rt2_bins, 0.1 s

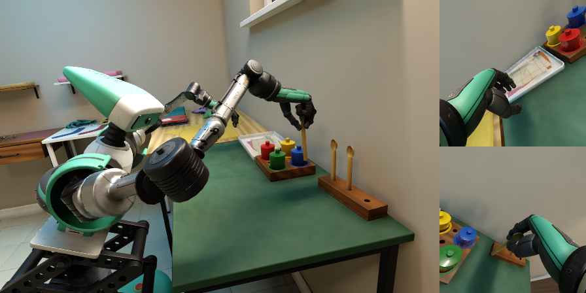R 729 -143 983, 27 1 -96, 96 1 27, 2, tips 15 38 124, 23 56 125, 5 55 125, -10 42 56, -22 42 51. L 587 284 902, 18 0 -98, -98 5 -18, 41, tips 14 -19 124, 21 -75 125, 4 -75 126, -13 -75 122, -28 -77 109. Base. Camera 397 -838 1189, 12 94 -31, 98 -16 -11

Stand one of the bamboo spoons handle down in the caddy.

0 128 140 129 128 128 128 255 128 128 128 128 128 128 128 128 128 128 128 128 128 128 128 128 128 128 128 128 128 146 128 128 128 128 128 128 128 128 128 128 128 128 128 128 128 128 128 128
